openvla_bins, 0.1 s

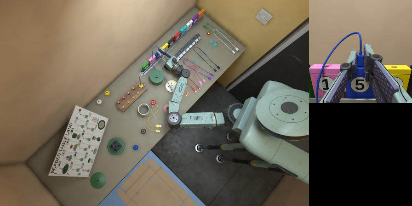R 41 -374 1436, -72 -70 5, 69 -70 17, 12. Base. Camera 1440, 1 -23 -97

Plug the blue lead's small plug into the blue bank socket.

128 127 125 128 128 128 15 128 128 128
